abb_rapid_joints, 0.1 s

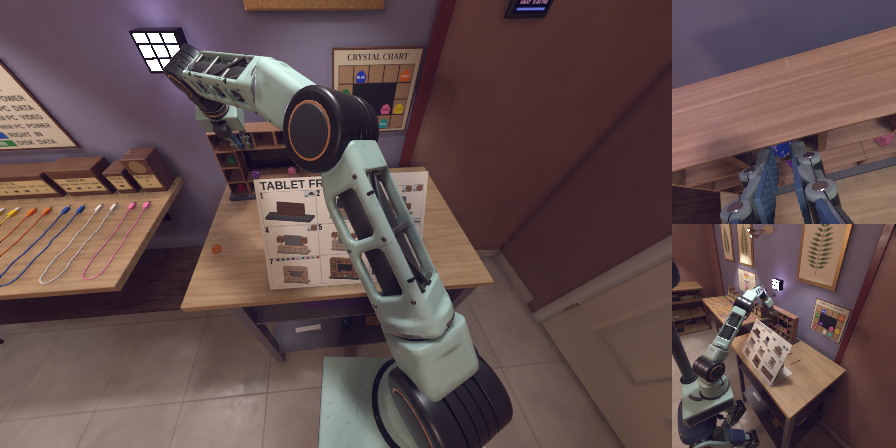R joints -29 46 32 53 -49 62 52, 644 449 232, 56 9 -82, 15 -99 0, 14. Torso joints 302. Base. Camera -2 137 587, 67 2 -74, 3 -100 0
MoveAbsJ [-28.6,46.1,31.8,53.0,-49.3,62.3,52.4], vmax, fine, tool0;
g_MoveTo 14.2;
Set_torso [302.3];
Set_base [0.0,0.0,0.0];

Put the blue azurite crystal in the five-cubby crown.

MoveAbsJ [-28.6,46.3,31.7,52.7,-49.3,62.3,52.3], vmax, fine, tool0;
